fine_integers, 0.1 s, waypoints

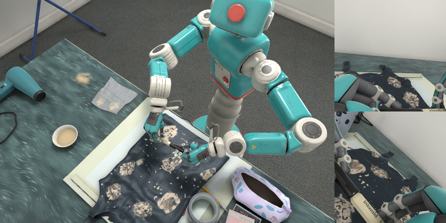R 450 119 96, -5 32 -95, 89 44 10, 5, tips 12 21 82, 16 37 83, 3 36 83, -6 28 37, -14 28 34. L 424 183 106, 41 -82 -41, -91 -41 -8, 2, tips 9 -22 82, 10 -38 83, 4 -29 42, -7 -27 38, -14 -27 34. Camera 619 425 804, -29 -45 -84, -84 54 0
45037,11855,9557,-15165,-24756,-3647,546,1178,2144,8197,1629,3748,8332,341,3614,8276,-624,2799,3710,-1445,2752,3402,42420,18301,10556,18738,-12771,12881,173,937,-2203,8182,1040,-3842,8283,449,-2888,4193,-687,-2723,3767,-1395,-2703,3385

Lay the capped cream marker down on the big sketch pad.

44695,12743,9733,-15130,-24760,-3670,0,1747,5832,5449,1034,1660,7103,306,1791,7003,-627,2806,3691,-1400,2584,3404,42499,18097,10530,18710,-12781,12867,0,1221,-3355,7805,1252,-2728,7891,443,-2886,4180,-611,-2645,3819,-1363,-2708,3375
